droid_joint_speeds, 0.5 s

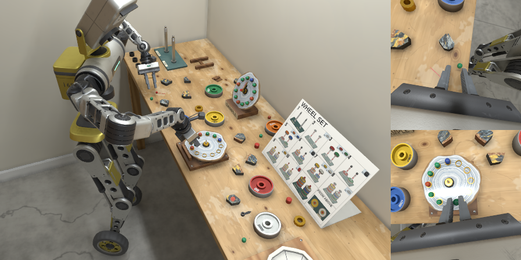R joints 106 49 -124 117 -109 43 40, 459 -148 102, 37 28 -88, 60 -80 0, 14. L joints 66 123 -112 142 -76 32 -70, 182 291 63, 26 -52 -81, -89 -45 1, 25. Torso joints 462. Base. Camera 541 -1175 1088, -6 74 -66, 99 10 2

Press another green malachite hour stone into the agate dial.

[-0.05, 0.02, -0.01, -0.05, -0.02, -0.03, -0.03, 1.00, 0.00, 0.03, -0.09, 0.00, 0.04, -0.02, -0.19, 0.77, 0.000, 0.000, 0.000, 0.000]
